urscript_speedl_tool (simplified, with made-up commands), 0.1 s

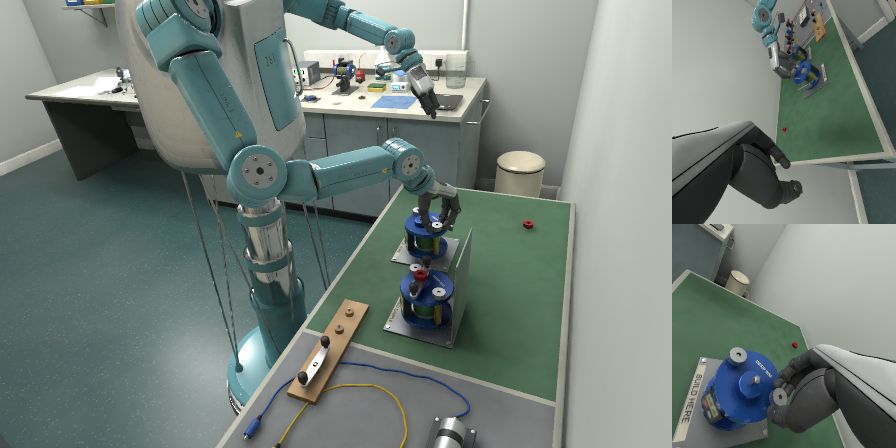R 177 556 843, 0 100 -1, 89 1 45, 21, tips 15 29 124, 24 65 125, 6 64 124. L 238 446 1274, 33 94 9, -25 0 97, 11, tips 16 -28 124, 16 -65 125, 6 -43 74. Base. Camera 656, -5 53 84, 100 9 0

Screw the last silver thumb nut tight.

right: speedl(in_tool([0.000, 0.000, 0.000, -0.02, 0.05, -1.76]), a=5)
right: rq_move(192)
right: set_thumb([0.000, 0.000, 0.000])
right: set_index([0.000, 0.000, 0.000])
right: set_middle([0.000, 0.000, 0.000])
left: speedl(in_tool([0.000, 0.000, 0.000, 0.00, 0.00, 0.00]), a=5)
left: rq_move(226)
left: set_thumb([0.000, 0.000, 0.000])
left: set_index([0.000, 0.000, 0.000])
left: set_middle([0.000, 0.000, 0.000])
set_base([0.000, 0.000, 0.00])
